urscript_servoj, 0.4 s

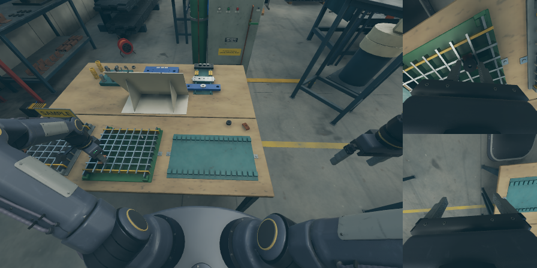R joints 21 -1 -18 98 -17 71 -36, 294 -488 259, 0 0 -100, 0 100 0, 110. L joints 45 28 8 97 -28 45 -50, 383 488 68, 0 0 -100, 50 87 0, 41. Torso joints 521. Base. Camera 46 2 722, 60 2 -80, 3 -100 0
servoj([0.3700, -0.0178, -0.3225, 1.7098, -0.2897, 1.2336, -0.6263]) # right
rq_move(0) # right
servoj([0.7916, 0.4892, 0.1444, 1.6945, -0.4804, 0.7919, -0.8801]) # left
rq_move(160) # left
set_torso([0.521])
set_base([0.000, 0.000, 0.0000])

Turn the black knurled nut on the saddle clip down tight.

servoj([0.3707, -0.0162, -0.3233, 1.7115, -0.2890, 1.2305, -0.6270]) # right
servoj([0.6787, 0.4895, -0.0101, 1.6929, -0.3736, 0.7671, -0.1201]) # left
set_torso([0.522])
set_base([0.000, 0.000, -0.0003])
